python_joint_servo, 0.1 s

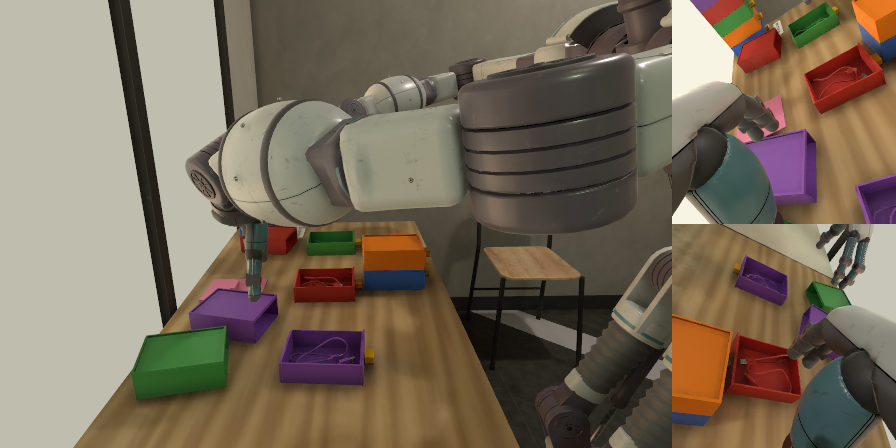R joints 104 76 -96 107 113 -52 -50, 604 -350 192, -2 0 -100, 34 94 -1, 119, tips 22 -20 148, 30 136 150, 6 136 151. L joints 101 38 -92 85 109 -53 -45, 764 68 175, -1 0 -100, -15 99 0, 119, tips 22 24 146, 30 -140 148, 5 -140 148. Torso joints 499. Base. Camera 590 817 509, 3 -95 -31, -100 -2 -3
right.servo_j([1.813, 1.320, -1.680, 1.872, 1.975, -0.908, -0.868])
right.gripper.move(0.119)
right.move_thumb(0.022, -0.020, 0.148)
right.move_index(0.030, 0.136, 0.150)
right.move_middle(0.006, 0.136, 0.151)
left.servo_j([1.765, 0.670, -1.598, 1.476, 1.906, -0.928, -0.785])
left.gripper.move(0.119)
left.move_thumb(0.022, 0.024, 0.146)
left.move_index(0.030, -0.140, 0.148)
left.move_middle(0.005, -0.140, 0.148)
torso.move(0.499)
base.move(0.000, 0.000, 0.000)

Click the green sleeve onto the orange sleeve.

right.servo_j([1.811, 1.319, -1.681, 1.870, 1.976, -0.907, -0.870])
right.move_thumb(0.022, -0.019, 0.148)
left.servo_j([1.748, 0.637, -1.567, 1.320, 1.945, -0.983, -0.896])
left.move_thumb(0.021, 0.024, 0.146)
left.move_index(0.030, -0.140, 0.147)
